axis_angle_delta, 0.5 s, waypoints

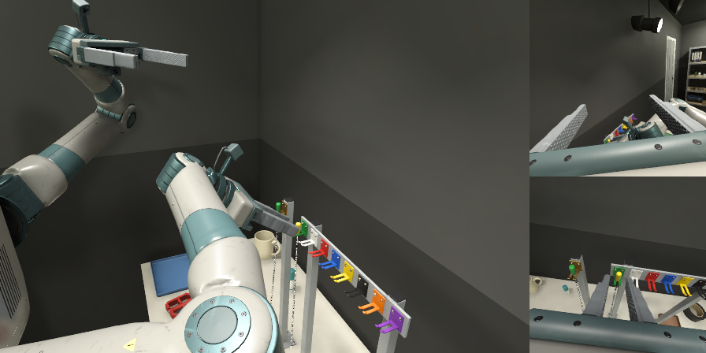R 668 51 1276, 81 13 -57, 16 -99 0, 32. L 435 175 1605, 75 -66 -7, -66 -75 5, 128. Base. Camera 463 -543 1659, 23 89 -40, 97 -25 1

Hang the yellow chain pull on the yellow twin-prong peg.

right position: 2.1 0.2 -0.6; rotation: 0.27 -0.96 0.10 0.1
left position: 0.0 0.0 0.0; rotation: 0.56 0.81 -0.17 0.1
base: 0.0 0.0 0.0
